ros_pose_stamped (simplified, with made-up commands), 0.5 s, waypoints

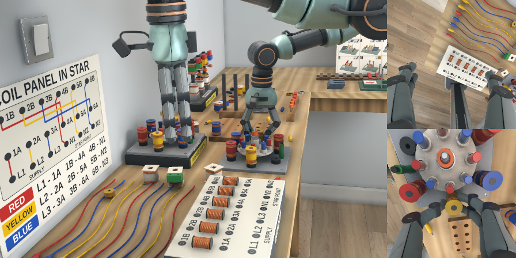R 316 -372 849, 3 -1 -100, 88 -48 3, 17, tips 0 -16 143, 12 19 146, -12 17 145. L 596 131 1082, 0 0 -100, 0 -100 0, 126, tips 0 75 145, 12 -74 147, -12 -74 147. Base. Camera 638 793 1288, -10 -94 -32, -99 13 -5
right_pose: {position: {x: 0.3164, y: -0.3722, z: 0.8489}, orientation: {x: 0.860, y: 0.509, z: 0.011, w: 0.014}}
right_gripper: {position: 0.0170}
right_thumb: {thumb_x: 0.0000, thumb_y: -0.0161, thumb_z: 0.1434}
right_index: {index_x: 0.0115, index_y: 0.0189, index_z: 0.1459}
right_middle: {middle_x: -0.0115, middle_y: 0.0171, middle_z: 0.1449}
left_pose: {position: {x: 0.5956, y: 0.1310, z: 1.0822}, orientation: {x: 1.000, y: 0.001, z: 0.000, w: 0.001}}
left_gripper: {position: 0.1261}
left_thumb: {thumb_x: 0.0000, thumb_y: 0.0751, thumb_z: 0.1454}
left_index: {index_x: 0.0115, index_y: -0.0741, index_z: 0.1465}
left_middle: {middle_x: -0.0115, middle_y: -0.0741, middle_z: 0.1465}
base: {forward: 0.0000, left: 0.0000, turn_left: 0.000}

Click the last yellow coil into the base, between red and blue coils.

right_pose: {position: {x: 0.3164, y: -0.3721, z: 0.8471}, orientation: {x: 0.861, y: 0.508, z: 0.008, w: 0.008}}
right_gripper: {position: 0.0026}
right_thumb: {thumb_x: 0.0000, thumb_y: 0.0235, thumb_z: 0.1173}
right_index: {index_x: 0.0115, index_y: -0.0168, index_z: 0.1282}
right_middle: {middle_x: -0.0115, middle_y: -0.0149, middle_z: 0.1290}
left_pose: {position: {x: 0.5991, y: 0.1289, z: 1.0809}, orientation: {x: 1.000, y: 0.001, z: -0.001, w: 0.000}}
base: {forward: 0.0010, left: 0.0001, turn_left: 0.001}
